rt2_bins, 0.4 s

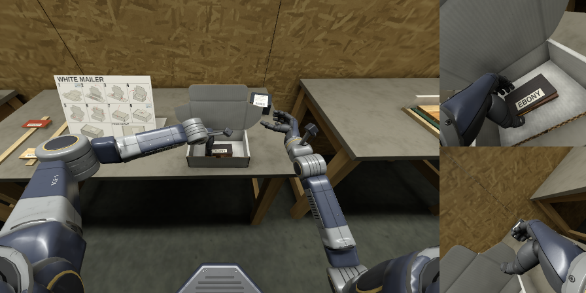R 617 -195 192, 71 70 -9, 70 -71 0, 68, tips 15 5 124, 21 88 126, 5 89 126, -13 89 122, -27 87 110. L 594 39 43, 0 -11 -99, -100 1 0, 68, tips 15 -5 125, 21 -88 126, 5 -88 126, -13 -88 122, -28 -90 109. Base. Head 0 48. Camera 113 0 590, 67 0 -74, 0 -100 0

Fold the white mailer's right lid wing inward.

0 128 128 128 128 128 128 74 128 128 128 128 128 128 128 128 128 128 128 128 128 128 128 128 128 140 128 128 128 73 128 128 128 128 128 128 128 128 128 128 128 128 128 128 128 128 128 128 128 128
